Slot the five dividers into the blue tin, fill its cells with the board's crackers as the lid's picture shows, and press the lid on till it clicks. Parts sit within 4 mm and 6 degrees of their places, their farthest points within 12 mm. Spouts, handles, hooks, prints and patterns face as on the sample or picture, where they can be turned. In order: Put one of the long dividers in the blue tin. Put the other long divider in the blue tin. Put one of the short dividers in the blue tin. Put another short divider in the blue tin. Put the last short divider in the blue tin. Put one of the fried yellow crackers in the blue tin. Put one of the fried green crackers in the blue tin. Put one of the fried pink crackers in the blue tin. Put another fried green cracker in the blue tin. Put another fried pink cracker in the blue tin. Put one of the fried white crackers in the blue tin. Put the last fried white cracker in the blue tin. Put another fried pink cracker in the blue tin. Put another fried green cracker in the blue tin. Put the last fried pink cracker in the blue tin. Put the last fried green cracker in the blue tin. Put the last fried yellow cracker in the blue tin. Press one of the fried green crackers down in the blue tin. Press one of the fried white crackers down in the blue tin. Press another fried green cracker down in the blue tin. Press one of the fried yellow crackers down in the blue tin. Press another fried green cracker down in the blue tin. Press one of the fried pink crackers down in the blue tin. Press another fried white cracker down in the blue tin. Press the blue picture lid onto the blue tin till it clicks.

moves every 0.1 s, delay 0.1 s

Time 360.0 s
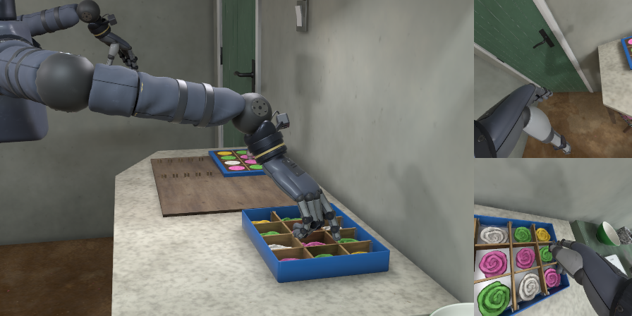C514 R527589487490599506587512452000t540584594i529615619m505540579r489538583l473543585e435521470 L404540728500600500432500427096t515512623i521394624m504394625r487393622l472396602e308510713

Rt497497501m500501493r501500490l503500482
Rt499498501r500501494l501501493
R499503500t500499500r500501495
R498508500t500499499i500499500m500500499
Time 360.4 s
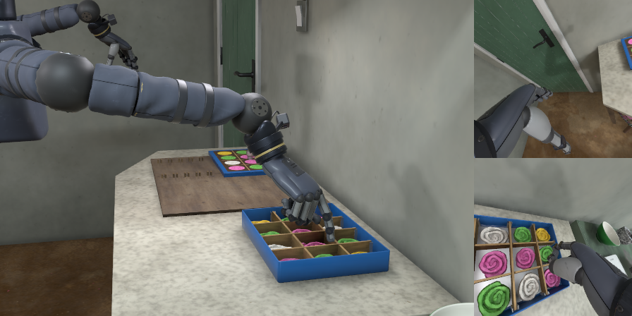C514 R527589487490599506587512452000t533579595i529610621m505540565r490537561l478537556e435521470 L404540728500600500432500427096t515512623i521394624m504394625r487393622l472396602e308510713

R497514500
R496519501t499500499
R496519501t499500500
R498515500
